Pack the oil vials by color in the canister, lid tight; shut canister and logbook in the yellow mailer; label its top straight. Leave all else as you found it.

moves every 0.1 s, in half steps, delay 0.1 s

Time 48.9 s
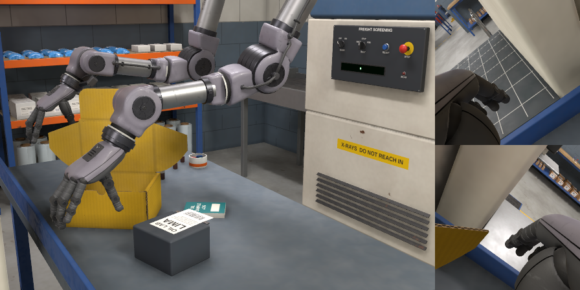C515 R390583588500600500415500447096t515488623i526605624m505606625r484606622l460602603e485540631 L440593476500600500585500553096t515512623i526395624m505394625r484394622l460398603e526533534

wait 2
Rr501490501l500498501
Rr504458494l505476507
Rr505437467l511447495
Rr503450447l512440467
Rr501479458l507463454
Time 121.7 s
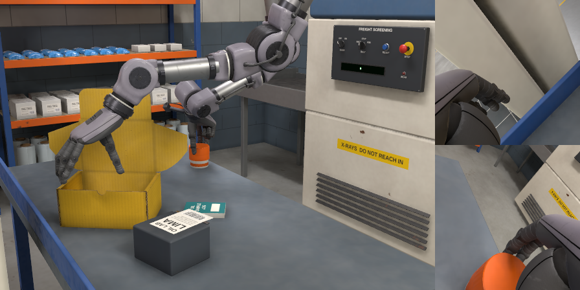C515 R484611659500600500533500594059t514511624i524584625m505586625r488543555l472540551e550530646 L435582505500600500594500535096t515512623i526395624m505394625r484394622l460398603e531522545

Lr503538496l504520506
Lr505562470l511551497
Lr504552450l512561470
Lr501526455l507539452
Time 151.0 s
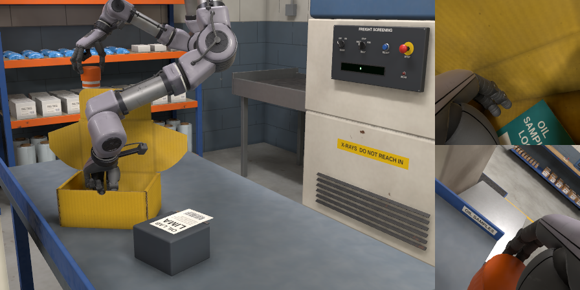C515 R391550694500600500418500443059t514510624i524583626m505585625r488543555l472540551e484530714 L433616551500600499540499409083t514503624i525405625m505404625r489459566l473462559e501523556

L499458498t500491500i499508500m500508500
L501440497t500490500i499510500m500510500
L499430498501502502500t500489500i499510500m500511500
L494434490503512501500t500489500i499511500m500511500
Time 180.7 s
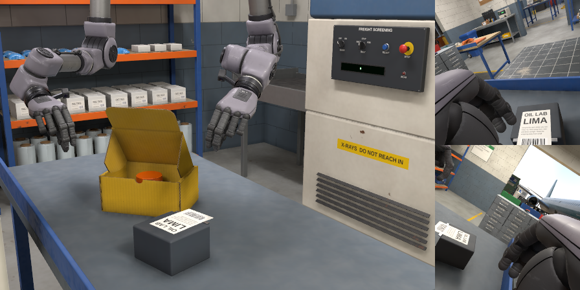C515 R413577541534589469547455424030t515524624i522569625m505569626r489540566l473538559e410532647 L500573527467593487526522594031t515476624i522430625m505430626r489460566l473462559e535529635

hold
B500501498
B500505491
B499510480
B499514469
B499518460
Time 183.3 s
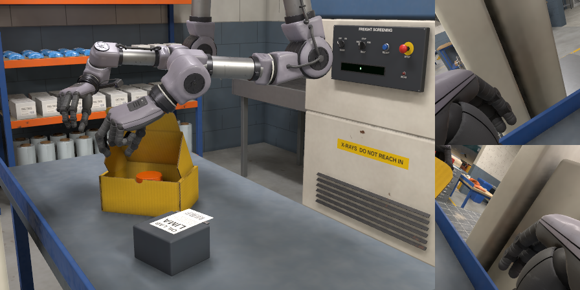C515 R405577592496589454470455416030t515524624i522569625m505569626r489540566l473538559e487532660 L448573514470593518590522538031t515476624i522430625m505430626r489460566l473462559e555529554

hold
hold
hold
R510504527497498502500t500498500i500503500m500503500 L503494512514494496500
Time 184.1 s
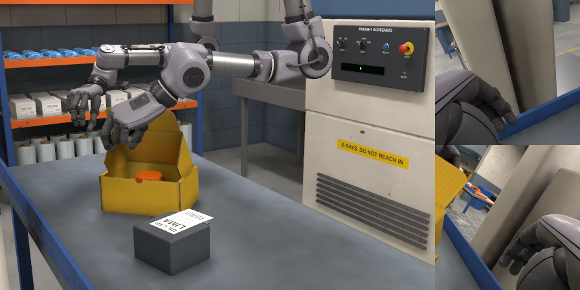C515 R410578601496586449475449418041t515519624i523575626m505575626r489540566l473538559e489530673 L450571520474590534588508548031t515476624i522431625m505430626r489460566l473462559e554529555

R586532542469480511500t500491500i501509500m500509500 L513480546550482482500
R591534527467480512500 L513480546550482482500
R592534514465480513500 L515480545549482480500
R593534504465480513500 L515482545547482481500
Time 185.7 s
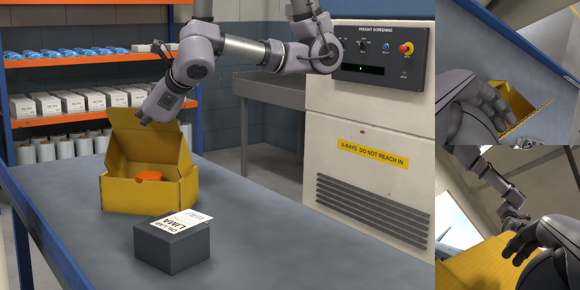C515 R465596593509536407519408466065t515507624i524587626m505587626r489540566l473538559e488532662 L459555554468520593548419534031t515476624i522430625m505430626r489460566l473462559e561527557

R496504491 L498508497t500499500i500501500m500503499
R493508481 L494516494t500496500i500504500m500506499
R492508477 L487518501t500496500m500505500
R495506482 L484520512t500496500i500504500m500504500
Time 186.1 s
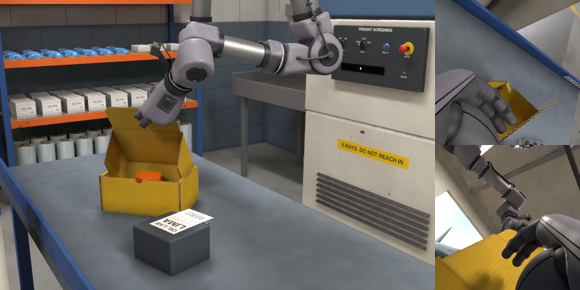C515 R464597591509536407520408466065t515507624i524587626m505587626r489540566l473538559e486532660 L459557554469521593548420534027t515475624i522432625m505433625r489460566l473462559e560527556

R495504489 L482522524t500496500i500504500m500504500
R497502492 L482524524t500496500i500504500m500505500
L485518517t500496500i500504500m500505500
L489512509502502499500t500496500i500504500m500505500
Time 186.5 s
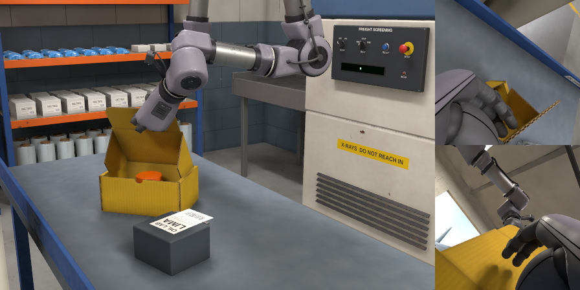C515 R463598588509536407520408466066t515507624i524587626m505587626r489540566l473538559e483532657 L455561557469520593549420534017t515469624i522437625m505439625r489460566l473462559e555528563

L492514498515510493500t500496500i500505500m500505500
L492516488526516488500t500501500i500505500m500502500
L496512486521514491500i500505500m500499500
Lt500493498i500502499m500503498
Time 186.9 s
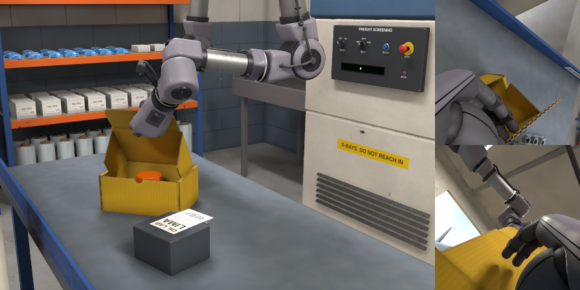C515 R463598588509536407520408466066t515506624i524587626m505587626r489540566l473538559e483532657 L453564558475512596547415523011t515468625i521442626m505443626r489460566l473462559e550530556

Lt501481494i500506497m500509496r500500498l500500498
L501500502t503472490i499511495m500513494r500500497
Lt503473489i499514494m500516492r500500497l500500497
Lt502480492i499515494m500517491r500500497
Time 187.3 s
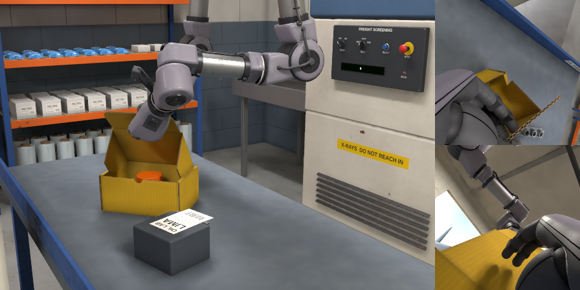C515 R463598588509536407519408466066t515506624i524587626m505587626r489540566l473538559e483532657 L453565557478510597546413519004t516462622i521442625m505442626r489460564l473462558e549530553

Lr500500497l500500498
L499498503t500489497i499512496m500514493r500500497l500500498
Rt498500500 Lt500490497i499511496r500500497l500500498
Lr500499497l500499498
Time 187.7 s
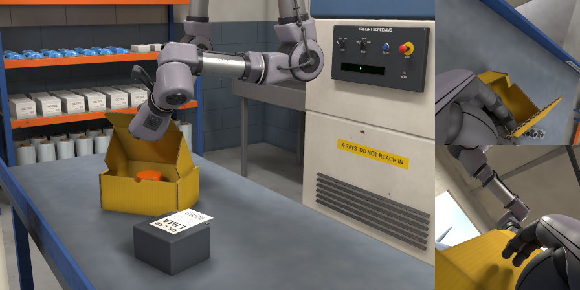C515 R463598588509537407519408466066t516506624i524587626m505587626r489540566l473538559e483532657 L453565557478510597546413520003t516460622i521443625m505443626r489460561l473462555e549530554

R499500498 Lt501485494i499512495r500499497l500499498
Lt501482493i499513494m500514492l500499498
L500502500504502500500t502480492i499514494m500516491r500499498l500499498
Rt498499500 L499504498511506498500
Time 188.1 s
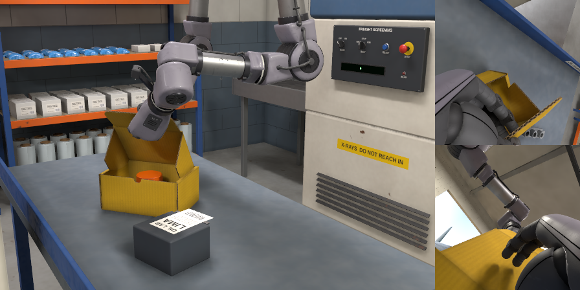C515 R463598588509537407519408466066t516507624i524587626m505587626r489540566l473538559e483532657 L453565557478510597546413520003t516461623i521443625m505443625r488459557l473461553e549530554

R499500498500500500500 L497510495520512494500r500498499l500499499
L495518492528518489500t501484494i499512495m500514492
L494526490536522486500t501489496i499510496m500512494
R498500497500500500500t498500500 L494532490541524486500t501488496
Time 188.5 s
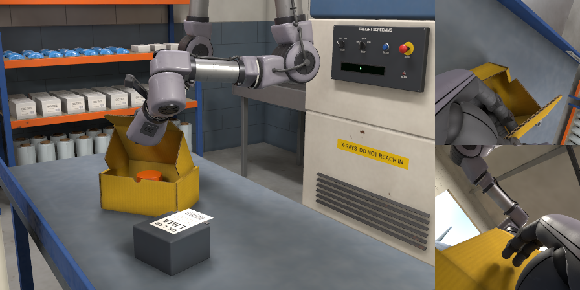C515 R463598588509537408519408465066t515506624i524587626m505587626r489540566l473538559e483532657 L453567556485499599542409506002t515461623i521444625m505445625r488457556l472460551e544531547

L495536492539520487500t502484494i499512495m500512494
R500498496500500500500 L498538497530510491500t503481492i499512495m500512493
L504540502520504490500t503479492i499512495
R502500499500500500500t498501500 L506542510511504484500t502482493i499510496m500508495
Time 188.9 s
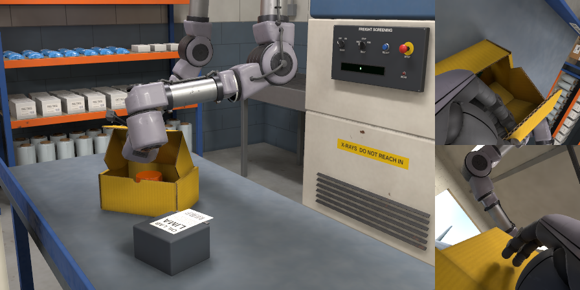C515 R463598588509537408519408465067t515505625i524587626m505587626r489540566l473538559e484532657 L451573554496474597533408477000t515462623i521445624m505448623r488457555l472460551e531531538

Rt498502500 L506540517502506473500t502478491i499511496
R499500498500500500500t498502500 L508538523492510462500
Rt498502500 L507530526487510458500i499513495m500506498
R501498497501500502500t499503500 L506522525486508464500m500508497
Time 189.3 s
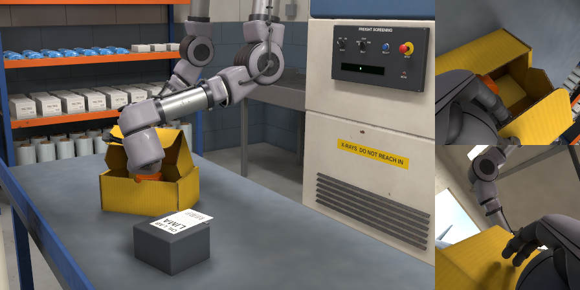C515 R463598588509538408519409464067t515505624i524587626m505587626r489540566l473538559e484532658 L453581557495472596514405473000t516460623i521446624m505450622r488457555l472460551e524531539

L503514519488506474500
R499500498500500500500
hold
Rt499504500 L500504504
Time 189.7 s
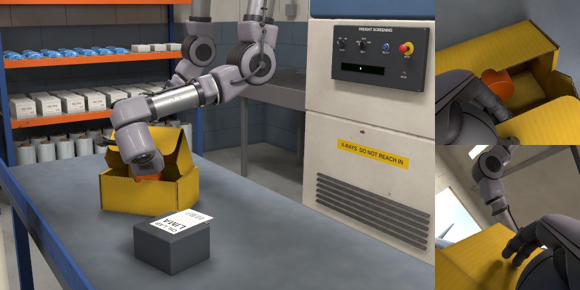C515 R463598588509539408519409463067t514505624i524587626m505587626r489540566l473538559e485532658 L454584560495479598495402479000t515461623i521446625m505449624r488457555l472460551e520531543

hold
R501498497m500500499 L499506506t501489496i499507497m500505497
Rt500504500 L498510508t500499500i500501500m500501500
R503500498 L497514509492498503500t500501500i500499500m500499500
R504500500 L497514509487494509500
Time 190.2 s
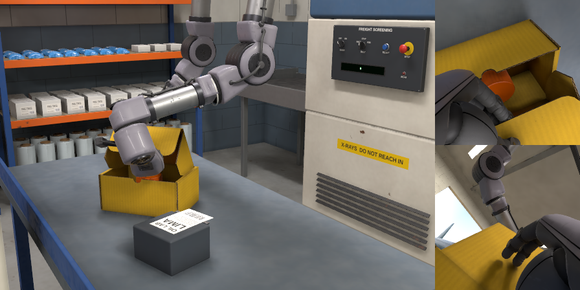C515 R463598588509539408519409463067t514505624i524587626m505587625r489540566l473538559e486532658 L453584560495479598495402479000t515462623i521445625m505449624r488457555l472460551e520531543

R506500498500498500500 L499512506476488522500i500499500m500498500
R505498497503500498500 L498510501460478538500t501497499m500498500
R502498496508500497500 L498510497450472548500t501498498i500496499m500494500
R501498494514500496500 L498512494445470554500t501500499i501492499m500488501r500502504l500501504
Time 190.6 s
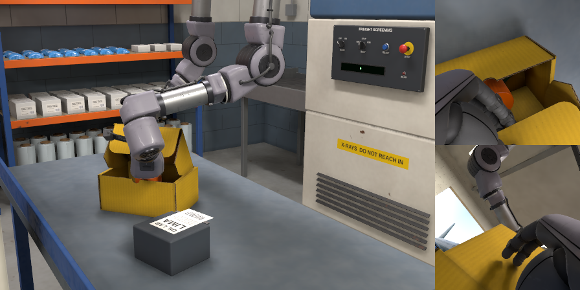C515 R464598587509540409518409462066t514507624i524587626m505588625r489540566l473538559e487532658 L452587561489494599512401495012t515471625i522441626m505447624r488457555l472460551e529532548

R500500493517500494500m500500501 L495514489445470552500t499502498i501490498m500486501r500501505
R497500492519500493500 L494512487448472548500m500489500r500501505l500501505
R497500492522500493500t501500500 L496512483453476542500t498503499i500497500m500494500r500501505l500501504
R496498491523500492500t501498500 L496516483458480539500m500498500r500501505l500501504
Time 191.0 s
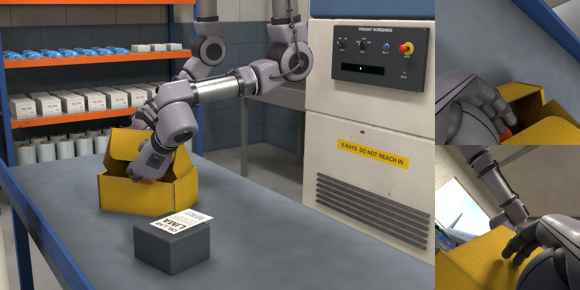C515 R464598586511550414515414451064t514509624i524587626m505588625r489540566l473538559e494532660 L451591558466522592544417536030t516476623i523430624m505432625r488458560l473461555e545531561

R497500488523500492500 L497518485463482535500t498503500r500501504
R498502489522502493500t500498500 L499520487469484529500t497503501i500501501
R496502491522502493500 L500524488475488523500
R496502491522500493500 L501528490480490517500
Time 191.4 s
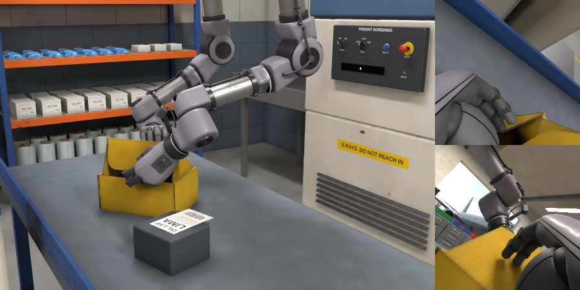C515 R463599585515563424510422438065t515507624i524587626m505587625r489540566l473538559e502531660 L449595554449533579556443560031t516476623i523430625m505430625r489459565l473462559e552528567

R496502491522500493500 L499522491488494510500
R497504492520500494500 L498514489t498504501
R498508494517500496500 L497506488
R500512496511500498500 L495502482t499505502
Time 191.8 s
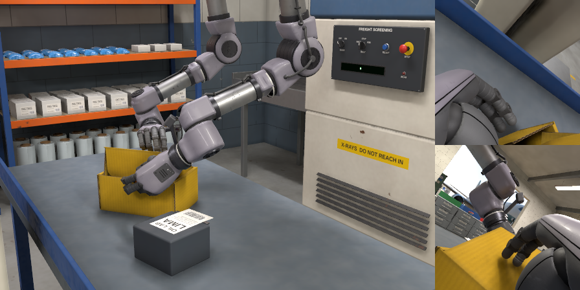C515 R463599584518573434507432427065t515507624i524587626m505587625r489540566l473538559e506530658 L449600552443535574558453567030t514476623i522431626m505430625r489460566l473462559e551529566

R501518497506500498500 L492498472
R502522499 L486496459t500505501
R503522501m500498501 L485492455
R503522501m500496501 L489486460t501499500
